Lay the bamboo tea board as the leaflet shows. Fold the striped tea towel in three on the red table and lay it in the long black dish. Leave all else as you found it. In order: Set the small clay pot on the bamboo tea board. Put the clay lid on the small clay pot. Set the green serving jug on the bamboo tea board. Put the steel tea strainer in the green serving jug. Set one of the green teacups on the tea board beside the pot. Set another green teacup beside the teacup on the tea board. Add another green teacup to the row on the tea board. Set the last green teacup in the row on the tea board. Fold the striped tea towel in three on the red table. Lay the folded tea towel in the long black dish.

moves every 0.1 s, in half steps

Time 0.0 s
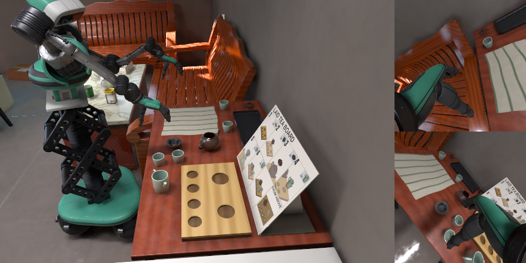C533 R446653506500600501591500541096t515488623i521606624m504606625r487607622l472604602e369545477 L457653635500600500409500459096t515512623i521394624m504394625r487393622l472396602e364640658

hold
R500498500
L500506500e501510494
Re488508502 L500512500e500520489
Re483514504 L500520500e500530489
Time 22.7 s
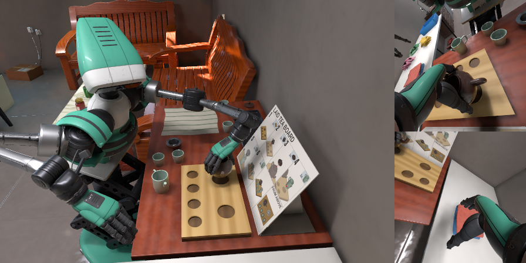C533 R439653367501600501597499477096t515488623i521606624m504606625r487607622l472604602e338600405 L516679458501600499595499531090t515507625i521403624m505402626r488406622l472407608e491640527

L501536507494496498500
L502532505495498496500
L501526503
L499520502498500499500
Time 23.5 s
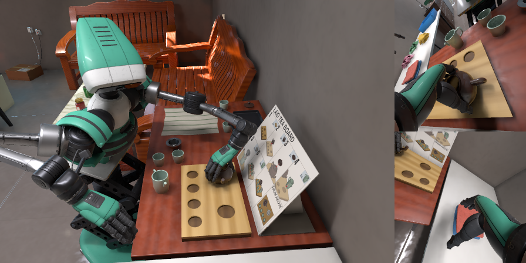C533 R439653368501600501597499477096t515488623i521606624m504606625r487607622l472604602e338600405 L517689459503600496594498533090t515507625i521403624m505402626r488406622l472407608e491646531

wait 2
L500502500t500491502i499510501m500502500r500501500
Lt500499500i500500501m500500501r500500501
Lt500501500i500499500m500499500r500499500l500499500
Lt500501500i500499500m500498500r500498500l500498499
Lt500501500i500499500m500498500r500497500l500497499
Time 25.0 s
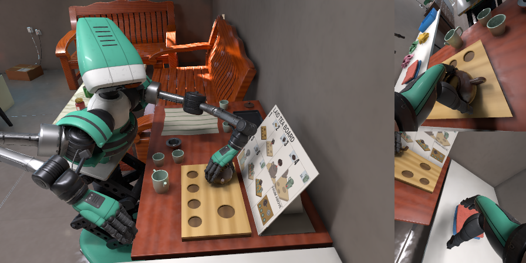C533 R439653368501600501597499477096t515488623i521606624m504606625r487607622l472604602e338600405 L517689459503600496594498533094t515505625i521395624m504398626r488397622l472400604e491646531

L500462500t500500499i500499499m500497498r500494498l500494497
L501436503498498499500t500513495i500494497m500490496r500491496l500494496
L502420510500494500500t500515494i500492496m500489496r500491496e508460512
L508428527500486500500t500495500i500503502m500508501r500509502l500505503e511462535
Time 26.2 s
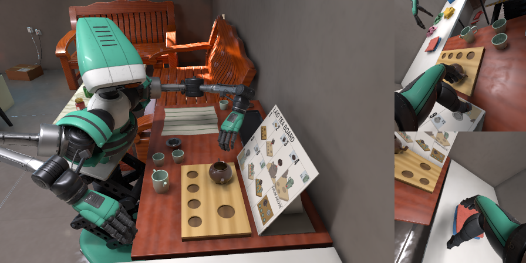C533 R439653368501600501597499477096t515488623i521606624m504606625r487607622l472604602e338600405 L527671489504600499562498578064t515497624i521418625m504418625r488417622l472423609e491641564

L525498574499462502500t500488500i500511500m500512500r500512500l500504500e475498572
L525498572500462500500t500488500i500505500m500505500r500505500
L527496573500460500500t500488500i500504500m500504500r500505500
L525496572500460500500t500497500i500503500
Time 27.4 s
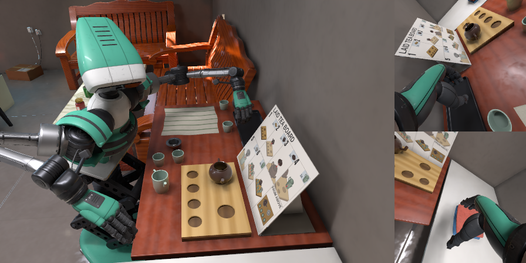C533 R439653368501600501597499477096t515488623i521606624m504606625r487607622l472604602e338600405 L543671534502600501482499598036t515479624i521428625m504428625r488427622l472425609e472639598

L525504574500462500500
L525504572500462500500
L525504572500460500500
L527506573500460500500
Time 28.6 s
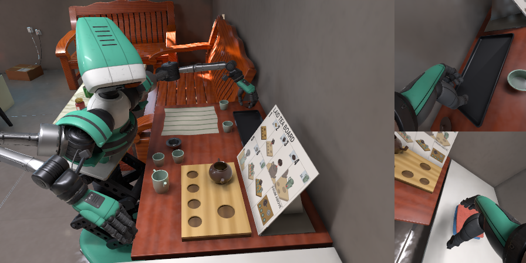C533 R439653368501600501597499477096t515488623i521606624m504606625r487607622l472604602e338600405 L559675580500600501414499552036t515479624i521428625m504428625r488427622l472425609e459636608

L525512574501460498500
L525512574501460498500
L525510572500462500500e505494498
L525510572500462500500
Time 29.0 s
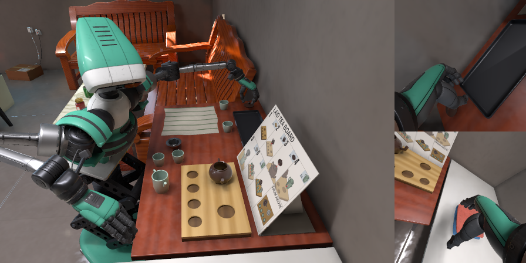C533 R439653368501600501597499477096t515488623i521606624m504606625r487607622l472604602e338600405 L565678595499600500403499526036t515479624i521428625m504428625r488427622l472425609e459636608

L525508572501460498500
L525510572500460500500
L525510574500460500500
L524510569501462498500
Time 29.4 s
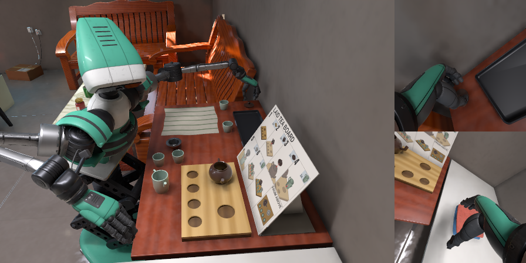C533 R439653368501600501597499477096t515488623i521606624m504606625r487607622l472604602e338600405 L570680610499600500400499497036t515479624i521428625m504428625r488427622l472425609e462637606

L523510567501464498500
L520508554501470498500
L515506541502478501500
L510502526503486499500
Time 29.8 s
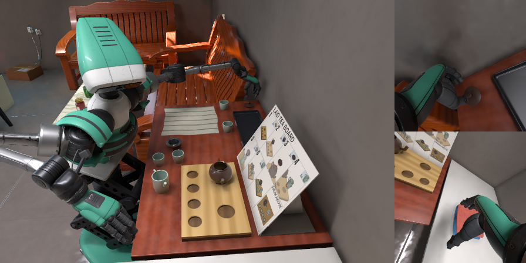C533 R439653368501600501597499477096t515488623i521606624m504606625r487607622l472604602e338600405 L574682621499600500402499478036t515479624i521428625m504428625r488427622l472425609e467638602

hold
hold
hold
hold
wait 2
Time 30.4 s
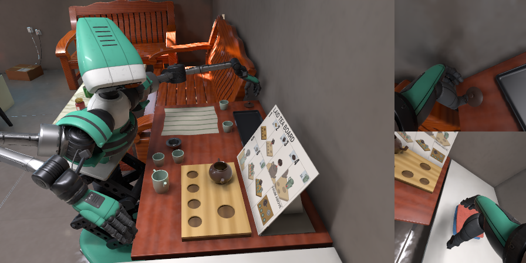C533 R439653368501600501597499477096t515488623i521606624m504606625r487607622l472604602e338600405 L574682621500600500403500476036t515479624i521428625m504428625r488427622l472425609e467638602

L492514499
L485530495499500502500
L482544497
L485546495t500498500i500502500m500502500r500503500l500503500
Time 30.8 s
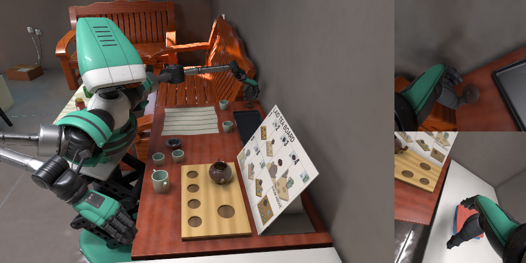C533 R439653368501600501597499477096t515488623i521606624m504606625r487607622l472604602e338600405 L572687621500600500403500476036t515479624i521428625m504428625r488427622l472425609e465639604

L490540498t500495500i500505500m500505500r500505500l500505500
L496530500r500505500l500505500
L500516500t500496500i500504500m500505500r500504500l500504500
Lt500499500i500501500m499500500
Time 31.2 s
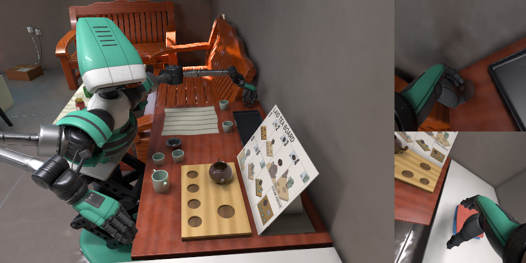C533 R439653368501600501597499477096t515488623i521606624m504606625r487607622l472604602e338600405 L570694621500600500403500476026t515474624i521433625m504433625r488432622l472431609e464640604

Lt500495499i500503500m500501500
Lt501489497i500506498m500503499
Lt500490498i500505499r500505500l500505500
Lt500491498i500505499m500503499r500506500
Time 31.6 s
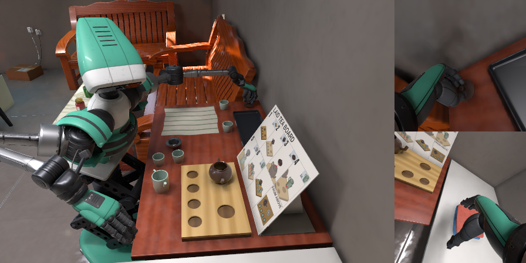C533 R439653368501600501597499477096t515488623i521606624m504606625r487607622l472604602e338600405 L570694620500600500403500476016t516467623i521438624m504435624r488434622l472433609e464640604

L500496500t500492498i500504499
L500478496t501492498i500505499m500503500r500503500l500503500
L497456488500502500500r500502500
L486444457498506499500t500498500i499503500r500502500l500502500
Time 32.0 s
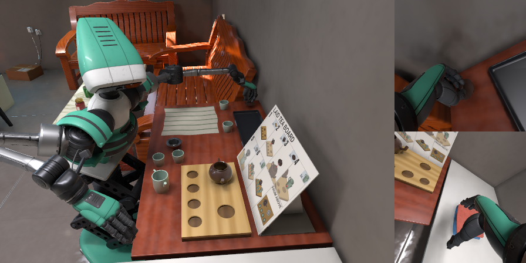C533 R439653368501600501597499477096t515488623i521606624m504606625r487607622l472604602e338600405 L570689619500600500403500477010t515463622i521438625m504438624r488440622l472438609e463639605

L475448426500508500500t500502501i499502500r500502500l500502500
L468460403500512500500t500501500i500503499
L465470395500514500500t501498499
L464476391499514502500t501495498i500503499m500501500
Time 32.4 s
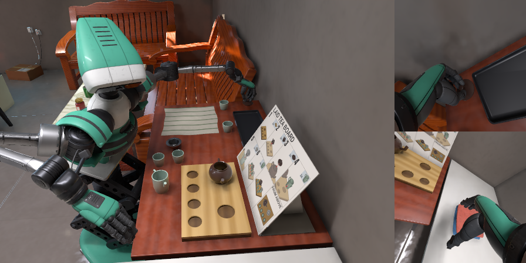C533 R439653368501600501597499477096t515488623i521606624m504606625r487607622l472604602e338600405 L564681602500600500401500484011t515465623i521440624m504439624r488442622l472440609e456636609

L464476391499514502500t501493498i500503499
L463476388497514501500t501493498i499504499e491490505
L463478390497514501500t501492498i500505499m500501500e497488503
L463478388499514502500t501493498i499506498
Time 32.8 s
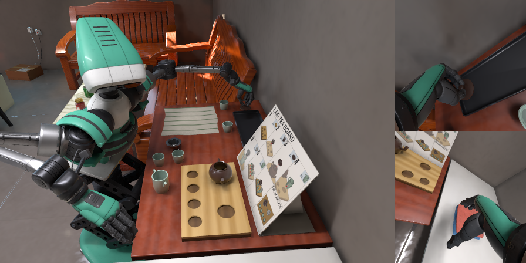C533 R439653368501600501597499477096t515488623i521606624m504606625r487607622l472604602e338600405 L557676579500600500400500494009t515463622i521439625m504439624r488442622l472440609e454634611

L463480388499514502500t501493498i500508498m500502499r500501500l501502500
L465480389500514500500m500503499r500502500
L465480389500514500500
L463482388499514502500t501492498m500502500
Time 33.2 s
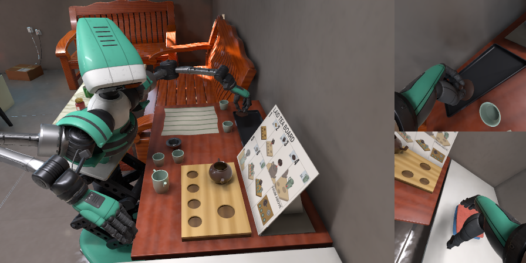C533 R439653368501600501597499477096t515488623i521606624m504606625r487607622l472604602e338601405 L549672556500600500400500504008t515463623i521440625m504441624r488443622l473442609e458635609

L463484388499514502500
L464486391499514502500t501491497l500501500
L464486391500514500500
L463488388500514500500t501491497i499508497m500502499r500501500e546504463
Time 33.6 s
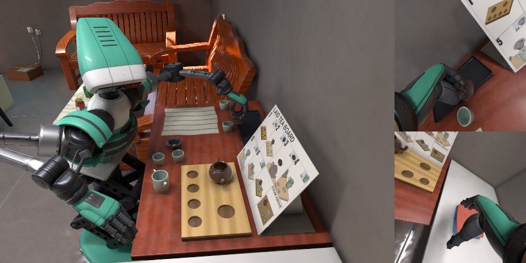C533 R439653368501600501597499477096t515488623i521606624m504606625r487607622l472604602e338601405 L542669534500600500401500513008t515463623i522440625m504441625r488444622l473442609e466637603

L463488388498514499500t501493498i499507498m500502500e550502456
L463488388497514501500t501492498i499508498e552504451
L463492390499514502500t501491497e553506442
L463492388500514500500t501490497i499509498m501503499r500501500l500501500e555504434
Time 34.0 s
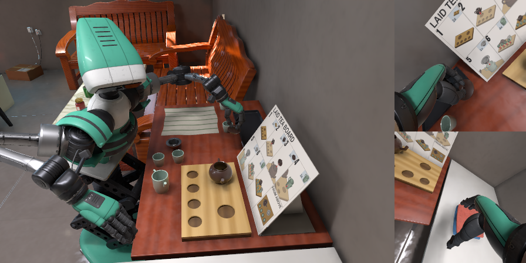C533 R439653368501600501597499477096t515488623i521606624m504606625r487607622l472604602e338601405 L534667510499600500403499523008t515463623i521440625m504441625r488445622l473443609e477638593

L463492388500514500500t501491498i499508498e553504429
L463496388500514500500t501494498i500507498m500502499r500501500e549504423
L463494388500514500500t501493498l500501500e544500419
L463494390498514499500e539498415
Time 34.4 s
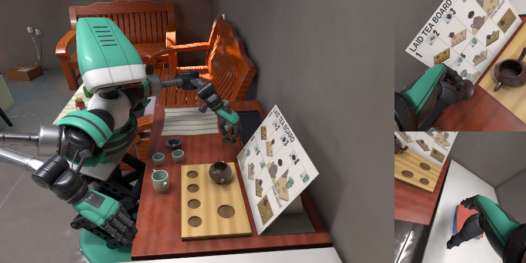C533 R439653368501600501597499477096t515488623i521606624m504606625r487607622l472604602e338600405 L527666487499600500405499533008t515464623i521441626m504441625r488446622l473444609e487638577

L463498390498514499500m500501500e535500410
L465498395498514499500e528498416
L468496403500512500500
L474496425500510500500t502490497i499508497m501503499r500501500
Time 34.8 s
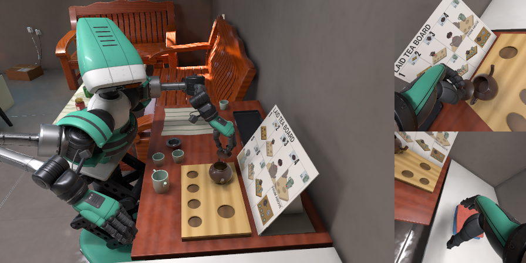C533 R439653368501600501597499477096t515488623i521606624m504606625r487607622l472604602e338601405 L519666466499600500409499542008t515464623i522441626m504441625r488446622l473444609e493637559

L481496448t502492498i499507498m500502499
L491498474498504499500t502491497l500501500
Lt502492498
L500500500
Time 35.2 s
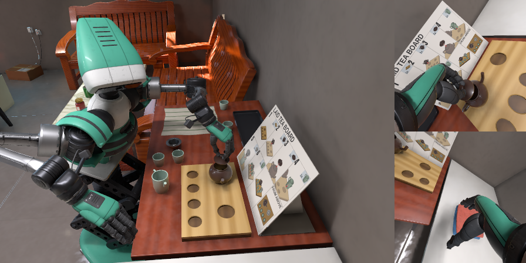C533 R439653368501600501597499477096t515488623i521606624m504606625r487607622l472604602e338601405 L517665458500600500411500545008t515463624i521440626m504441625r488447622l473445609e494637553

hold
hold
L493512497499500497500
L489526495
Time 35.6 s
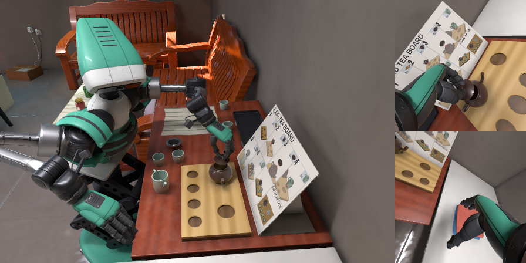C533 R439653368501600501597499477096t515488623i521606624m504606625r487607622l472604602e338601405 L516666458500600499410500545008t515464624i521440626m503442625r488447622l473445609e494638553

L491530496499500497500
L496524498
L498520499
L498518499
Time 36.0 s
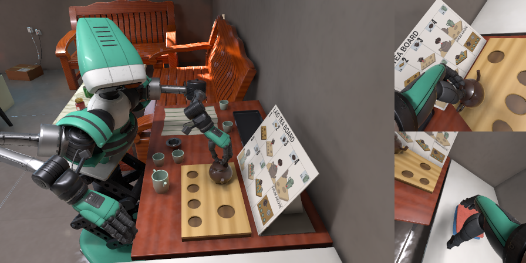C533 R439653368501600501597499477096t515488623i521606624m504606625r487607622l472604602e338601405 L515672458501600499410502545008t515464624i521441626m503442625r488447622l473445609e493641553

hold
L500502500
hold
L500500500
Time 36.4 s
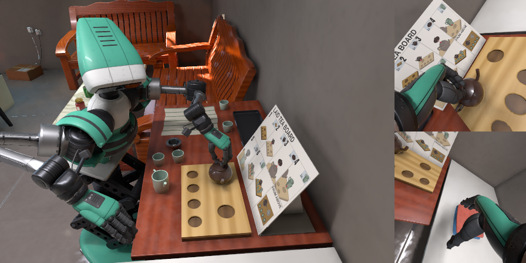C533 R439653368501600501597499477096t515488623i521606624m504606625r487607622l472604602e338601405 L515673458501600499411502545008t515464624i521441626m503442625r488447622l473445609e493641553

Lt501493498i499506498m501501500
Lt500498499i500502499m500501500
Lt500501500i500499500m500499500r500499500l500499500
Lt500501500i500499500r500498500l500498500
Lt500502500i500498500m500497500r500497500l500497500
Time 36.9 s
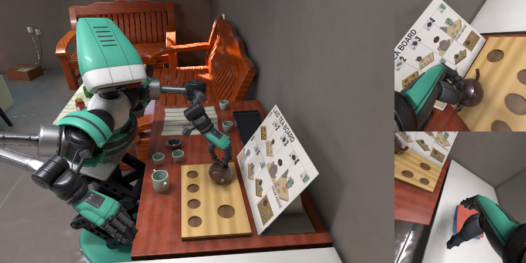C533 R439653368501600501597499477096t515488623i521606624m504606625r487607622l472604602e338601405 L515673457501600499411502545011t515466624i521439626m504441625r488446622l473444609e493641553

Lt500502500i500497500m500497500r500497500l500497500
Lt500505500i500494500m500494500r500493500l500493500
Lt500505500i500496500m500496500r500491500l499490500
Lr500492500l500492500
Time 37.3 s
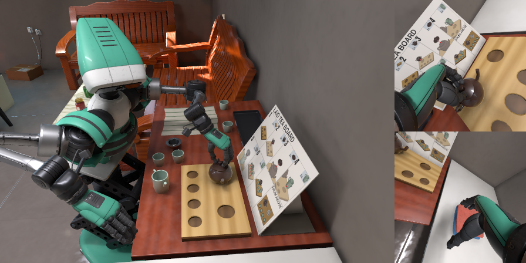C533 R439653368501600501597499477096t515488623i521606624m504606625r487607622l472604602e338601405 L515673457501600499411502545021t515470624i521434626m504435625r488437622l472435609e493641553

Lr500495500l500495500
L499496502t500503500i500499499m500498500r500496500l501496500
L499476506l500497500
L499454517500498500500i500498500m500497500r500498500e501474507
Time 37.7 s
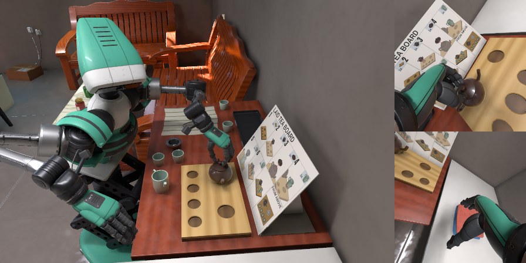C533 R439653368501600501597499477096t515488623i521606624m504606625r487607622l472604602e338601405 L515670458501600499410502544025t515473624i521433625m504433625r488433622l472430609e493641554

L496450549500494500500t500507500i500493500m500493500r500493500l500493500e497472536
L493458582500490500500t500512500i500488500m500488500r500488500l501490500
L491470605502486501500t500517500i500484500m500484500r500484500l500484500
L492476614501486503500t500518500i500483500m500483500r500483500l500484499
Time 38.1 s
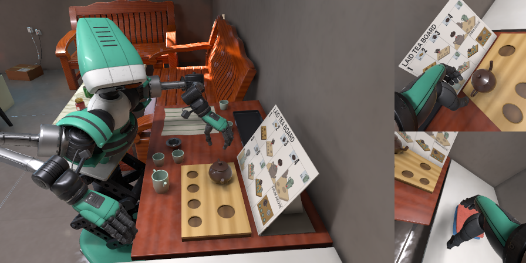C533 R439653368501600501597499477096t515488623i521606624m504606625r487607622l472604602e338601405 L514662475502600499407502537053t515487624i521419625m504419625r488418622l473416609e491637565

L490482618501486503500t500514500i500487500m500487500r500487500l500488499
L490484618502486501500l500494499e452490601
L490484618502486501500l500497499e442486599
L490482618501486503500e433484595
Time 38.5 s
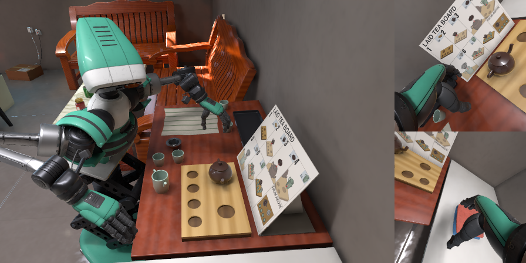C533 R439653368501600501597499477096t515488623i521606624m504606625r487607622l472604602e338600405 L512659499502600499404502528074t515498624i521409625m503409625r488408622l472408608e482635586

L490482618501486503500
L491482616502486501500
L490484618502486501500
L490482618501486503500
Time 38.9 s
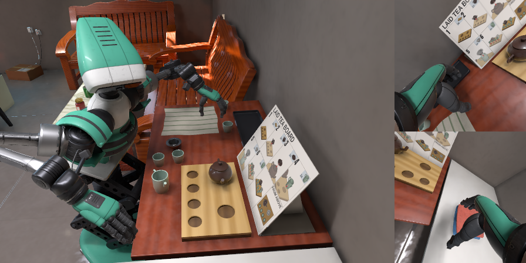C533 R439653368501600501597499477096t515488623i521606624m504606625r487607622l472604602e338600405 L510655523501600500402501518074t515498624i521409625m503409625r488408622l473409608e464633605

L490482618501486503500
L491482616502486501500
L491482616502486501500
L491482616499486502500e381482529
